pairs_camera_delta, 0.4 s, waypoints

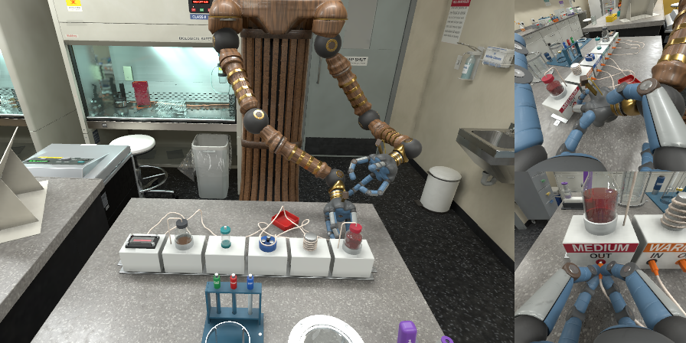R 322 265 1145, -3 83 -55, -71 37 60, 6, tips 0 -12 179, 13 0 178, 0 13 179, -12 0 178. L 383 50 1195, -84 51 -18, -54 -78 32, 35, tips 0 28 163, 146 0 157, 0 -27 163, -145 0 158. Base. Camera 812, 2 -88 -47

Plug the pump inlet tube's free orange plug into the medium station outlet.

R: position x=-3 y=+4 z=-12 rotation rx=-0.1 ry=+0.0 rz=+0.1 grip=-6 thumb thumb_x=+0 thumb_y=+31 thumb_z=-23 index index_x=-41 index_y=+0 index_z=-33 middle middle_x=+0 middle_y=-44 middle_z=-37 ring ring_x=+41 ring_y=+0 ring_z=-35 | L: grip=-1 thumb thumb_x=+0 thumb_y=+0 thumb_z=+0 index index_x=+0 index_y=+0 index_z=+0 middle middle_x=+0 middle_y=+0 middle_z=+0 ring ring_x=+0 ring_y=+0 ring_z=+0 | base forward=+0 left=+0 turn_left=+0.0
